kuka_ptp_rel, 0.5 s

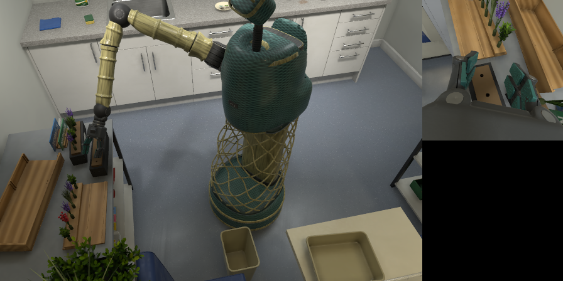R joints 131 49 7 105 -54 10 -12, 805 -439 141, 69 29 -67, 39 -92 1, 67. Torso joints 679. Base. Camera 1156 790 1463, -47 -47 -74, -69 72 -2

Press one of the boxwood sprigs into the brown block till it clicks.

PTP_REL {A1 -2.22, A2 -17.83, A3 -6.20, A4 2.92, A5 34.32, A6 15.68, A7 -4.20}
GRIP(58.0)
